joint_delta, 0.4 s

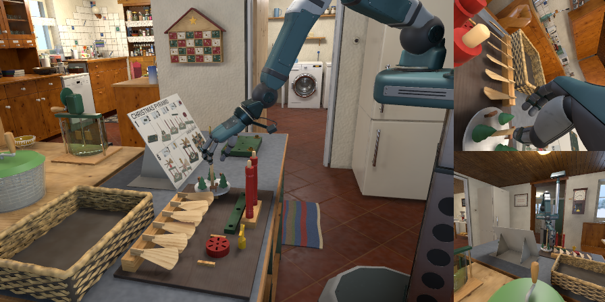R joints -46 58 96 -23 -28, 511 462 144, 38 -2 -93, 37 92 13, 32, tips 15 24 125, 24 70 125, 6 71 125. Torso joints 800. Base. Camera -15 1165 479, 54 -77 -34, -83 -56 -3

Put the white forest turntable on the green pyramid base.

R517527470501487497t500502500i500498500m500499500
